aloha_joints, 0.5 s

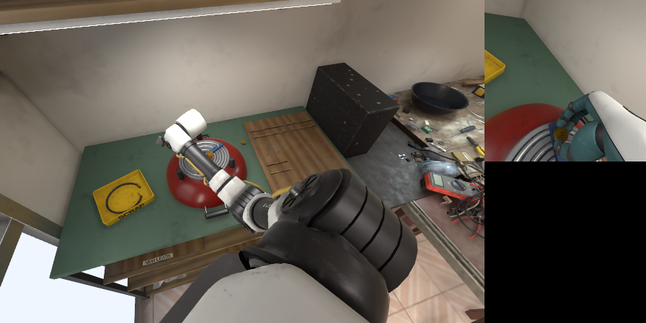R joints 24 14 86 6 -73 11, 563 -343 131, 0 0 -100, 98 -21 0, 17, tips 15 31 124, 24 61 125, 6 63 125, -10 41 57, -22 42 52. Torso joints 455. Base. Head -51 51. Camera 40 -64 732, 40 -49 -78, -78 -63 0
[0.411, 0.239, 1.506, 0.106, -1.282, 0.196, 0.17, 0.015, 0.031, 0.124, 0.024, 0.061, 0.125, 0.006, 0.063, 0.125, -0.010, 0.041, 0.057, -0.022, 0.042, 0.052, 0.455, 0.000, 0.000, 0.000, -0.890, 0.888]

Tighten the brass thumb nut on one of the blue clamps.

[0.608, 0.028, 1.126, -0.591, -1.535, 1.240, 0.01, 0.017, 0.044, 0.120, 0.023, 0.055, 0.123, 0.005, 0.056, 0.122, -0.010, 0.044, 0.055, -0.022, 0.042, 0.051, 0.455, 0.000, 0.000, 0.000, -0.890, 0.888]
